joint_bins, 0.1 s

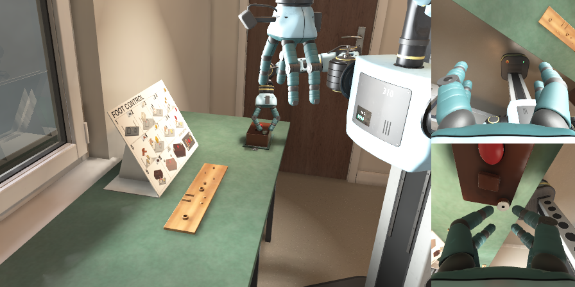R joints 89 132 -100 112 -75 81 -7, 195 -524 92, 8 30 -95, -96 28 0, 29, tips 18 -22 131, 19 22 131, -19 22 131, -19 -22 131. L joints 149 25 -127 70 -40 105 -57, 468 186 452, 0 0 -100, 0 -100 0, 112, tips 19 66 131, 19 -66 131, -19 -66 131, -19 66 131. Torso joints 575. Base. Camera 760 778 617, -25 -89 -39, -97 26 2

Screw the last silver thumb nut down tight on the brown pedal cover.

124 121 130 126 124 136 92 65 128 128 128 128 128 128 128 128 128 128 128 128 128 128 128 128 128 128 128 255 128 128 128 128 128 128 128 128 128 128 128 128 128 128 128 128
